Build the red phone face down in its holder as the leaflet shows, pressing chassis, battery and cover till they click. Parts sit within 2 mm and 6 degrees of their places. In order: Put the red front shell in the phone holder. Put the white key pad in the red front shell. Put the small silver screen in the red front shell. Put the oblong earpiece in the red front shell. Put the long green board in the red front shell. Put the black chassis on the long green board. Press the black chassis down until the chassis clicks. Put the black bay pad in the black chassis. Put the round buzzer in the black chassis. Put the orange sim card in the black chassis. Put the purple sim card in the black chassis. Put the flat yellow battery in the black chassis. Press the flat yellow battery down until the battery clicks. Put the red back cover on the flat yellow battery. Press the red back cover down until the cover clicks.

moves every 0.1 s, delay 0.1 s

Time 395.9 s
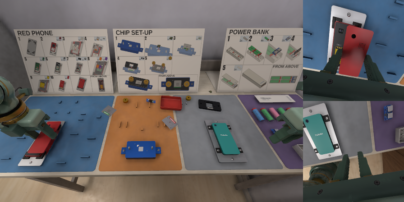C548 R596589289500600500600500502021e640539232 L406603300500600500600500501051e364543241 E500548

hold
L492503499
L484507499
L482508499
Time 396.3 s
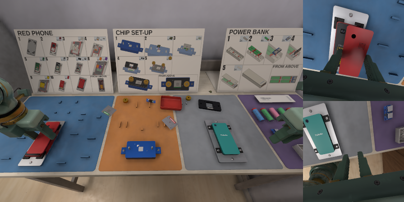C548 R596589289500600500600500502021e640539232 L404604300500600500600500501051e364543240 E500548

L486508500500501500500
L492508500
L496508500500500500500
hold
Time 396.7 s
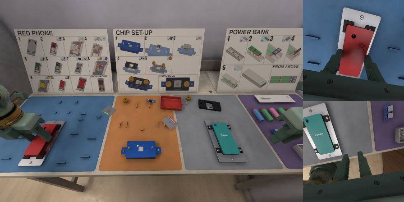C548 R596589289500600500600500502021e640539232 L399608300500600500600500501051e363542238 E500548

L500501499
hold
hold
L500500500500500500510
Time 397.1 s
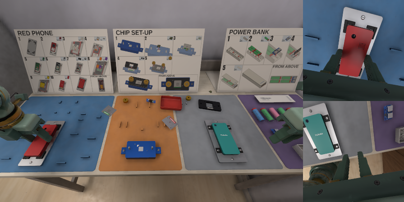C548 R596589289500600500600500502021e640539232 L399609300500600500600500501051e363542238 E500548

L500500500500500500505
hold
hold
L500499499
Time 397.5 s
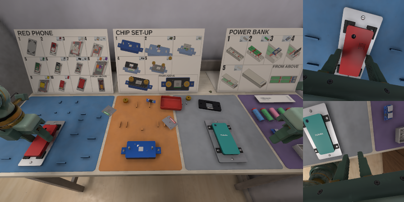C548 R596589289500600500600500502021e640539232 L399609300500600500600500501056e363542238 E500548

L500495499
L500491500
L500490500
L500491500
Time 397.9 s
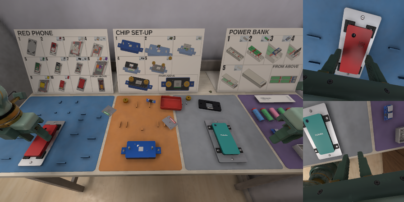C548 R596589289500600500600500502021e640539232 L399606300500600500600500501056e363542237 E500548

L500494500
hold
hold
hold
L500503499500500500477
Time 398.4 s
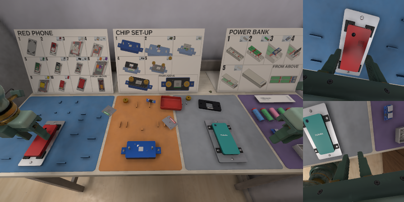C548 R596589289500600500600500502021e640539232 L399604300500600500600500501056e363542237 E500548

L500507499500500500471
L500508500
L500507500
L500507500
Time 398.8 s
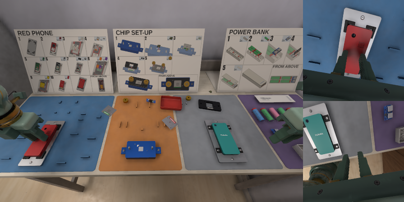C548 R596589289500600500600500502021e640539232 L399607300500600500600500501027e363542237 E500548

L500507499
L500508499
L500511499
hold
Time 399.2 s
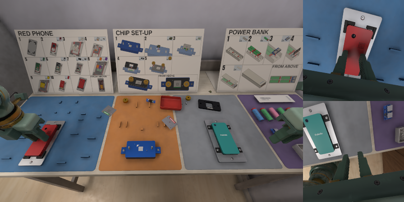C548 R596589289500600500600500502021e640539232 L399608300500600501600500501028e363542238 E500548

L500510499
hold
L500509499
L500502499
L500495499
L500489499
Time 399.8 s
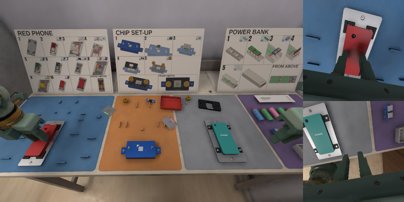C548 R596589289500600500600500502021e640539232 L399608300500600500600500501027e363542238 E500548

L500486499
L500491499
L500497500
hold
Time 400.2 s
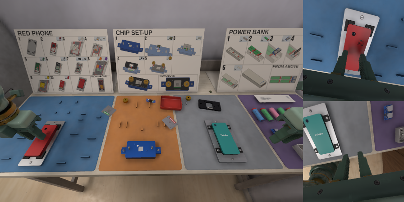C548 R596589289500600500600500502021e640539232 L399604300500600500600500501027e363542237 E500548

hold
L500488499
L500475498500499500513
L500466493
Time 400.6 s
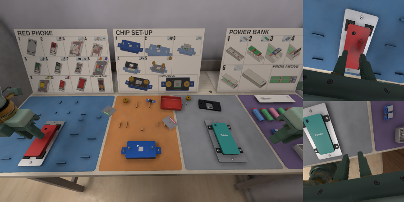C548 R596589289500600500600500502021e640539232 L399601300500600500600500501027e363541237 E500548

L500462486500500500522
L500464480
L500469478499500500509
L500477481
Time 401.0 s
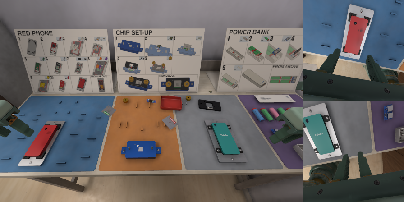C548 R596589289500600500600500502021e640539232 L399586293500600501600500501070e363538231 E500548

L500485487
L500493493
hold
hold
